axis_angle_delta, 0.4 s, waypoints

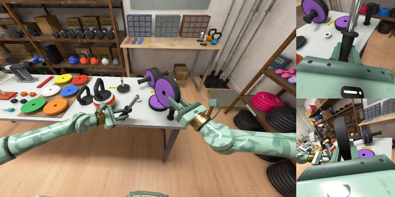R 458 -82 232, 80 60 1, 60 -79 -10, 26. L 482 159 74, 59 -70 -40, -81 -49 -32, 29. Base. Head 4 45. Camera 137 5 546, 71 5 -71, 7 -100 0

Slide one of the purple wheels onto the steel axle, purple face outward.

right position: 0.3 1.8 0.8; rotation: -0.76 -0.63 0.13 17.9; gripper: 1.5
left position: 0.5 1.2 0.3; rotation: -0.61 -0.18 0.77 16.1; gripper: 0.1
base: 0.0 0.0 0.0
